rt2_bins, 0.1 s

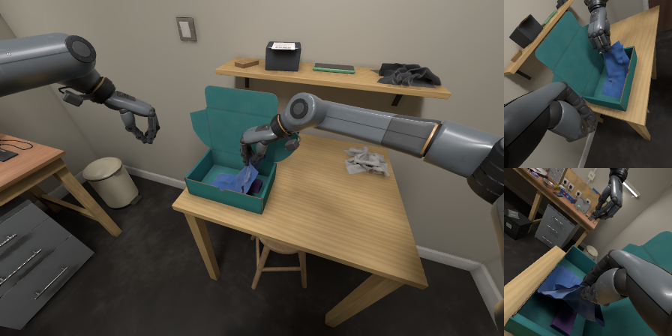R 577 4 928, 5 13 -99, 33 93 15, 0, tips 17 41 124, 24 55 126, 6 51 126, -13 48 121. L 597 305 997, -4 7 -100, -50 86 8, 0, tips 16 -41 123, 24 -52 125, 6 -51 125, -13 -52 121. Base. Head 0 42. Camera 134 0 1300, 74 0 -67, 0 -100 0

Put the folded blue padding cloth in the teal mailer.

0 128 127 125 126 128 128 255 128 128 128 128 128 128 128 128 128 128 128 128 128 128 128 128 128 128 255 128 128 128 128 128 128 128 128 128 128 128 128 128 128 128 128 128
